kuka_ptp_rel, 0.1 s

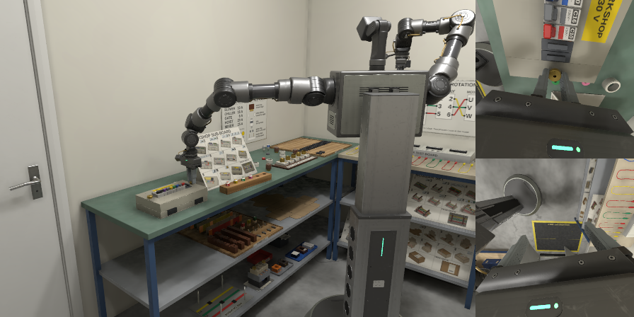R joints -29 147 61 114 -79 48 99, 419 -259 532, 0 0 -100, 90 -44 0, 110. L joints 46 95 -99 64 -41 24 22, 164 814 88, 0 0 -100, 74 67 0, 23. Torso joints 892. Base. Camera -1510 580 635, 97 1 -25, 0 -100 -1

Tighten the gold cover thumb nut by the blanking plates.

L: PTP_REL {A1 -1.63, A2 -0.03, A3 1.31, A4 0.03, A5 0.28, A6 0.17, A7 -11.18}
L: GRIP(0.2)
